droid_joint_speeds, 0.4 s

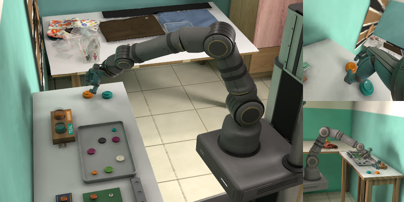R joints 11 17 -25 100 -21 23 80, 505 -312 35, 49 4 -87, 7 -100 0, 21, tips 14 16 91, 14 63 91, 5 36 62. Torso joints 332. Base. Camera 758 931 847, -30 -76 -57, -93 37 0

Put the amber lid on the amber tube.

[0.06, 0.07, 0.03, -0.04, 0.05, -0.04, -0.05, 0.74, 0.000, 0.000, 0.000, 0.000, 0.000, 0.000, 0.000, 0.000, 0.000, 0.000, 0.000, 0.000, 0.000]
